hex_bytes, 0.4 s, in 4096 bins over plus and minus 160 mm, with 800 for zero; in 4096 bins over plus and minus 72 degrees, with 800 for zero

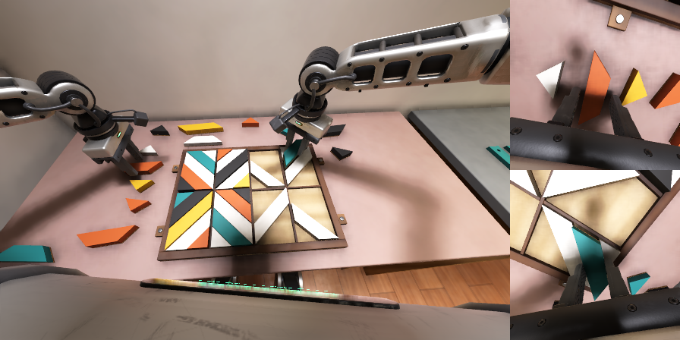R 113 354 328, 0 100 8, -76 -5 65, 30. L -336 379 287, 0 100 0, 10 0 -100, 45. Base. Head 4 55. Camera 414, 0 82 57, 100 0 0

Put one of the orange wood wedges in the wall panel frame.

8057D984780B8017FFD187FC801848800800800F55800800800800800
